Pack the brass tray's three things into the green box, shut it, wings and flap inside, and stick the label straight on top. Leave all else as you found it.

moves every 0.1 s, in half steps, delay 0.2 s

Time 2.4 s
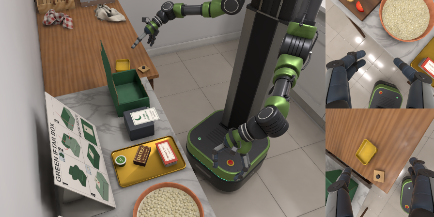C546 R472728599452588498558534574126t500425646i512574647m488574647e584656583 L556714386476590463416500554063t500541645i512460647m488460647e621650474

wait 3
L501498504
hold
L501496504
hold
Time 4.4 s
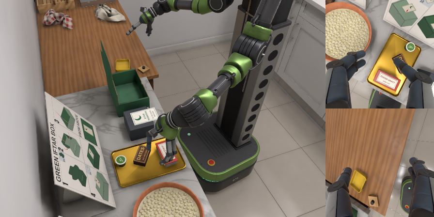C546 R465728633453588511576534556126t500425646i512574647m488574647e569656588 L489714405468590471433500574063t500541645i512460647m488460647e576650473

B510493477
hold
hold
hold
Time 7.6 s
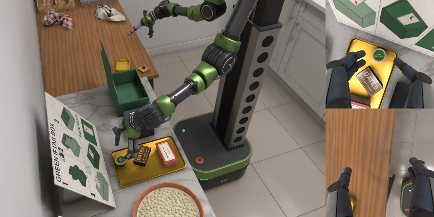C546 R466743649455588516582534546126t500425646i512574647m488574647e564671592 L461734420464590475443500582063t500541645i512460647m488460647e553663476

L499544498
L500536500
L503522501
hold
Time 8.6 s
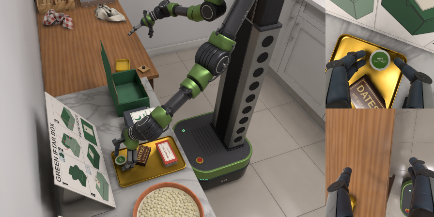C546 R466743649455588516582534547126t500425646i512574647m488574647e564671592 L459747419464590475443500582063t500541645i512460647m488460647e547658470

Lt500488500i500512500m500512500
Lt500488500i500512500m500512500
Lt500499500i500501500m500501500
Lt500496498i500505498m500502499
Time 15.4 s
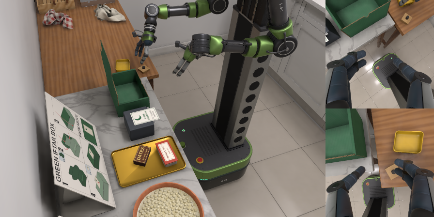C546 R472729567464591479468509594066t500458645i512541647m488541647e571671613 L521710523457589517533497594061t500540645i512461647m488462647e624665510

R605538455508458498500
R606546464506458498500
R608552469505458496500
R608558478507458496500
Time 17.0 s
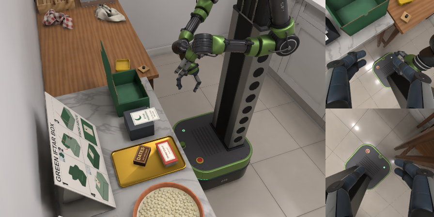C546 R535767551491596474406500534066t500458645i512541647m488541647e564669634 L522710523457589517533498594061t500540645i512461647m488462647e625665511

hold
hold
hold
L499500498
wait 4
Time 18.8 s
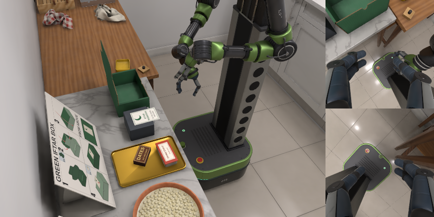C546 R535775551491596474406500534066t500458645i512541647m488541647e564677633 L522718523457589517533498594061t500540645i512461647m488462647e625673511

R500554500e497550499 L500554500e502550499
R502550499e498550501 L500550500e503548501
R502548499e498548501 L500550500e501548502
R501546502e501548502 L500546500e503548501
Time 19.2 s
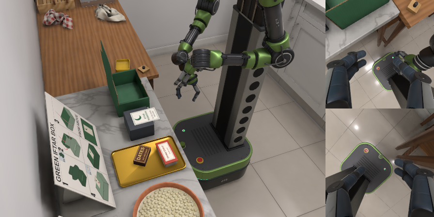C546 R535786551491596474406500534066t500458645i512541647m488541647e563686633 L522729523457589517533498594061t500540645i512461647m488462647e625682511

R501546502e501548502 L500546500e503548501
R500546500e501548502 L500544500e503548501
R500548500e498550501 L500548500e503548501
R500548500e498550501 L500548500e503548501
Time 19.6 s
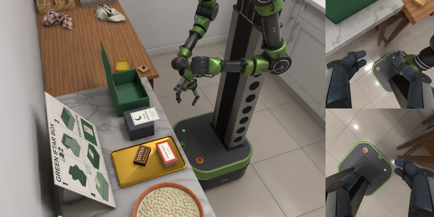C546 R535794551491596474406500534066t500458645i512541647m488541647e563695633 L522737523457589517533498594061t500540645i512461647m488462647e625691511

R500548500e500550500 L500548500e503548501
R500550500e498550501 L500550500e503548501
R500548500e498550501 L500550500e503548501
R500548500e498550501 L502548499e503548501
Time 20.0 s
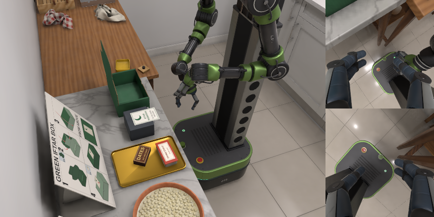C546 R535803551491596474406500534066t500458645i512541647m488541647e563704633 L522746523457589517533498594061t500540645i512461647m488462647e625699511

R500546500e501550502 L500546500e503548501
R500548500e501550502 L501546502e502548499
R500548500e501550502 L501548502e502550499
R500552500e498550501 L500552500e503550501
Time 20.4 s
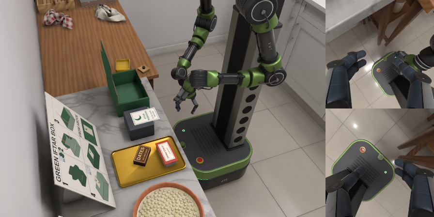C546 R535812551491596474406500534066t500458645i512541647m488541647e563712633 L522755523457589517533498594061t500540645i512461647m488462647e625708511

R500550500e498550501 L500552500e501550502
R500548500e498550501 L500550500e501548502
R500546500e501548502 L500546500e501548502
R503548501e501548502 L500546500e503548501
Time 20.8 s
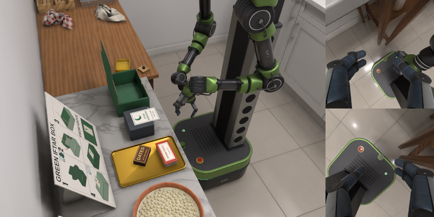C546 R535821551491596474406500534066t500458645i512541647m488541647e563721633 L522764523457589517533498594061t500540645i512461647m488462647e625717511

R502548499e501548502 L500546500e503548501
R500550500e498550501 L500550500e503548501
R500548500e500550500 L500548500e503548501
R500548500e500550500 L500550500e503548501
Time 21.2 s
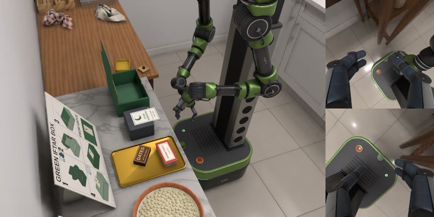C546 R535830551491596474406500534066t500458645i512541647m488541647e563730633 L522773523457589517533498594061t500540645i512461647m488462647e625726511

R500546500e501548502 L500546500e503548501
R500548500e500548500 L500548500e503548501
R500548500e500548500 L500548500e503548501
R500548500e500548500 L500548500e503548501
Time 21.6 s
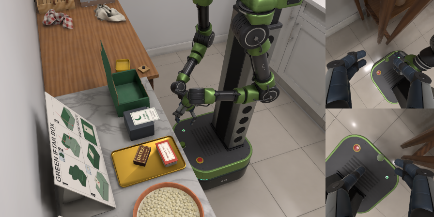C546 R535838551491596474406500534066t500458645i512541647m488541647e563739633 L522781523457589517533498594061t500540645i512461647m488462647e625735511

R500546500e500548500 L500546500e503548501
R500548500e500548500 L500546500e503548501
R500548500e500548500 L500548500e503548501
R500548500e500548500 L500548500e503548501
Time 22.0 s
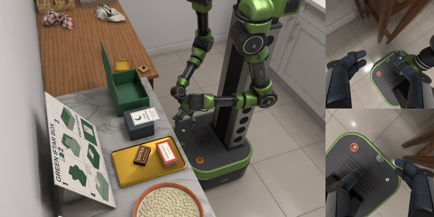C546 R535847551491596474406500534066t500458645i512541647m488541647e563747633 L522790523457589517533498594061t500540645i512461647m488462647e625743511

R500546500e501548502 L500546500e503548501
R500546500e501548502 L500546500e503548501
R500546500e501548502 L500546500e503548501
R500544500e501548502 L502544499e503548501
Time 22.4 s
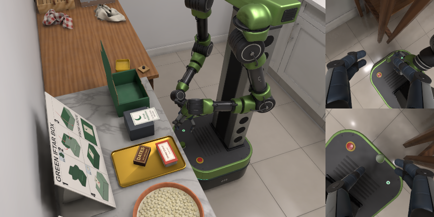C546 R535856551491596474406500534066t500458645i512541647m488541647e563756633 L522799523457589517533498594061t500540645i512461647m488462647e625752511

R500538500e502548506 L502540499e502548499
R500532500e502542506 L501532502e502542499
R500524500e501530504 L501524502e500530500
R500516500e501518502 L500514500e500518500
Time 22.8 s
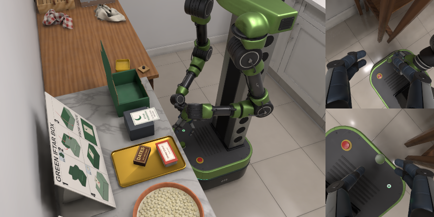C546 R535863551491596474406500534066t500458645i512541647m488541647e563765633 L522807523457589517533498594061t500540645i512461647m488462647e625761511

hold
hold
hold
R499522498t500501500
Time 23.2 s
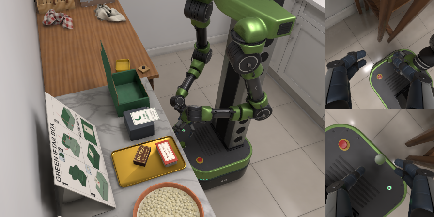C546 R535867551491596474406500534066t500458645i512541647m488541647e564769634 L523810523457589517533497594061t500540645i512461647m488462647e625765511

R498544494t500507500i500495500m500495500
R497566490t500503500i500497500m500497500
R497574490503500501500t500509499i500493499m500493499
R498572492t500499500i500499500m500499500
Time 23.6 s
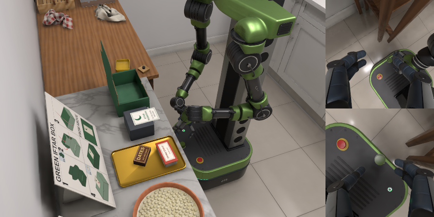C546 R535870550491596474406500534064t500460645i512540647m488540647e563770632 L523810523457589517533498594061t500540645i512461647m488462647e625765511

R498562494i500501500m500501500
R499552496
R499542498
R500526500
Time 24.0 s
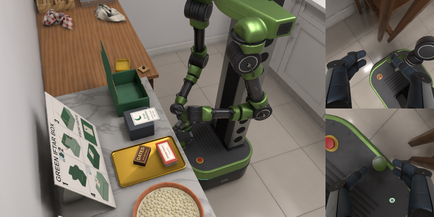C546 R534883549490596475406499534057t500463645i512537646m488537646e557772624 L522810523457589517533498594061t500540645i512461647m488462647e625765511

hold
hold
hold
R500504500t500504500i500496500m500496500
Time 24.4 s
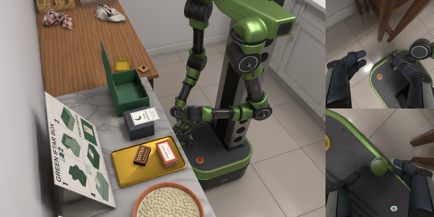C546 R534888549490596475406499534060t500461645i512538646m488538646e555773620 L522810523457589517533498594061t500540645i512461647m488462647e625765511

Rt500512500i500488500m500488500
R500504500t500512500i500488500m500488500
Rt500512500i500488500m500488500
Rt500511500i500488500m500488500
R500496500t500503499i500497499m500497499
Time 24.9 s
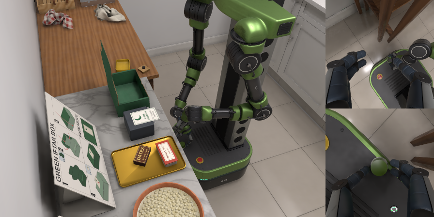C546 R534889549490596475406499534042t500470645i512529647m488529647e554773620 L522810523457589517533497594061t500540645i512461647m488462647e625765511

R500474500t500508497i500494498m500496498
R500452500t500514495i500490497m500492497
R500436500t500514495i500489497m500491497
R500436500t500514495i500487496m500489497
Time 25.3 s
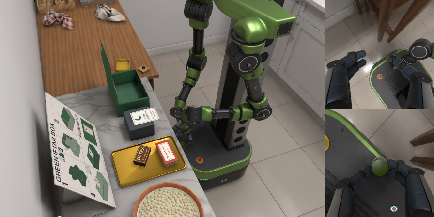C546 R534888549490596475406499534032t500475645i512525647m488523646e555773621 L522810523457589517533497594061t500540645i512461647m488462647e625765511

R500456500
Rt500513496
hold
hold
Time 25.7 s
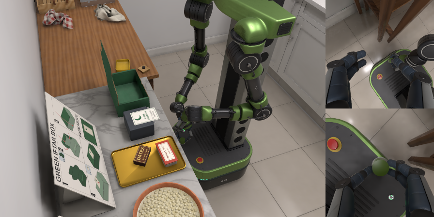C546 R534877549490596475406499534030t500477644i512525646m488523646e559771627 L522810523457589517533497594061t500540645i512461647m488462647e625765511

R500498500
R500496500 L500496500
R500490500e500490500 L500490500e502490499
R500482500e500482500 L500482500e502480499
R500474500e499472498 L500474500e502472499
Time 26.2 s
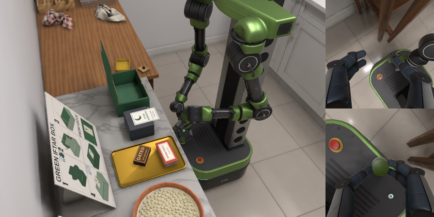C546 R534876549490596475406499534030t500477644i512525646m488523646e559771628 L522810523457589517533497594061t500540645i512461647m488462647e625765511

R500468500e500466500 L501468502e502466499
R500460500e500460500 L501460502e502458499
R500452500e500454500 L500454500e500452500
R500446500e503448501 L500446500e501450502
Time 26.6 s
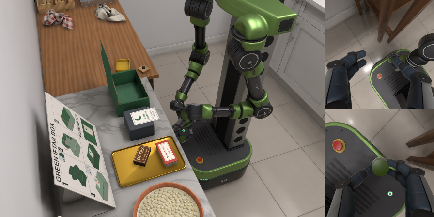C546 R534872549490596475406499534030t500477644i512525646m488523646e559767628 L522805523457589517533498594061t500540645i512461647m488462647e625761511

R502440499e504448505 L500440500e501448502
R503440501e504448505 L500438500e500450500
R501444502e503448503 L500444500e500450500
R500446500e503450501 L500448500e501450502
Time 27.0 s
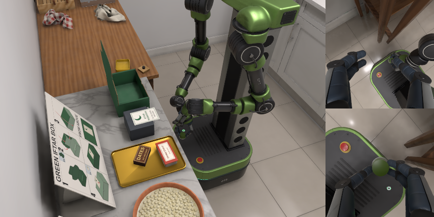C546 R534863549490596475406499534030t500477644i512525646m488523646e559758628 L522796523457589517533498594061t500540645i512461647m488462647e625752511

R499448498e500450500 L500450500e501450502
R499450498e500450500 L500450500e503450501
R500452500e499450498 L500452500e503450501
R500452500e499450498 L500450500e503448501
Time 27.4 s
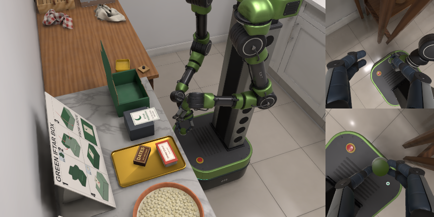C546 R534853549490596475406499534030t500477644i512525646m488523646e560749629 L522786523457589517533498594061t500540645i512461647m488462647e625743511

R500448500e500448500 L500448500e503448501
R500446500e503448501 L500446500e503448501
R500448500e502450499 L500448500e503448501
R500452500e500450500 L500452500e503448501
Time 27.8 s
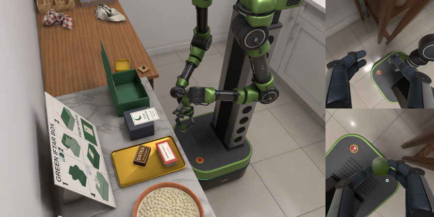C546 R534844549490596475406499534030t500477644i512525646m488523646e560740628 L522777523457589517533498594061t500540645i512461647m488462647e625734511

R500450500e500450500 L500450500e503448501
R500448500e500450500 L500450500e503448501
R500446500e503448501 L501446502e502448499
R500448500e500448500 L501448502e502448499
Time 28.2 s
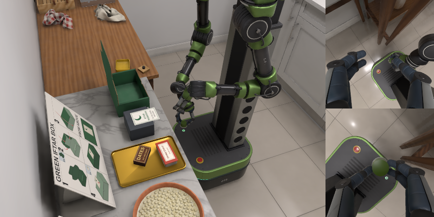C546 R534835549490596475406499534030t500477644i512525646m488523646e560731628 L522768523457589517533498594061t500540645i512461647m488462647e625725511

R500450500e500448500 L500450500e503448501
R500448500e500448500 L502448499e501448502
R500448500e500448500 L502448499e503448501
R500446500e503448501 L500446500e503448501
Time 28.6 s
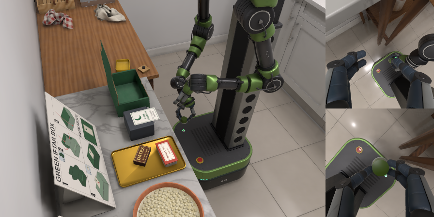C546 R534825549490596475406499534030t500477644i512525646m488523646e560721628 L522759523457589517533498594061t500540645i512461647m488462647e625715511

R500448500e500448500 L500448500e500448500
R500448500e501448502 L500448500e500448500
R500450500e500450500 L500450500e502448499
R502448499e501450502 L500450500e502450499
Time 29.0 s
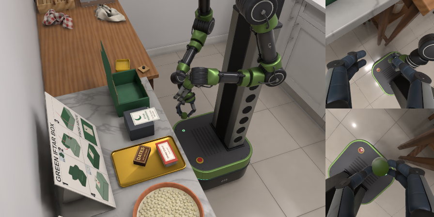C546 R534816549490596475406499534030t500477644i512525646m488523646e560712628 L522749523457589517533498594061t500540645i512461647m488462647e625706511

R502450499e500450500 L500452500e502450499
R500450500e500450500 L500450500e502450499
R501452502e500450500 L501450502e503450501
R500450500e502450499 L501450502e503450501
